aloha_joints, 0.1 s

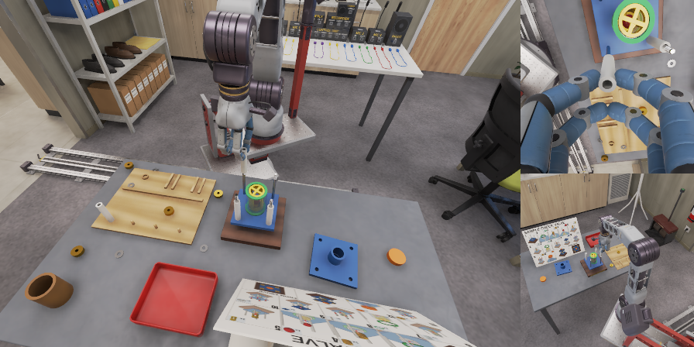R joints 37 2 111 0 67 6, 646 -248 1032, 0 0 -100, 73 -68 -1, 11, tips 18 -12 147, 18 14 146, -18 7 144, -18 -7 144. Torso joints 291. Base. Camera 1062 -397 1422, -60 31 -73, 43 90 4
[0.643, 0.034, 1.940, 0.000, 1.173, 0.105, 0.08, 0.018, -0.012, 0.147, 0.018, 0.014, 0.146, -0.018, 0.007, 0.144, -0.018, -0.007, 0.144, 0.291, 0.000, 0.000, 0.000]

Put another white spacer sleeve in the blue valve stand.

[0.643, 0.036, 1.947, 0.000, 1.163, 0.104, 0.00, 0.018, -0.006, 0.144, 0.018, 0.006, 0.143, -0.018, 0.005, 0.143, -0.018, -0.004, 0.143, 0.291, 0.000, 0.000, 0.000]
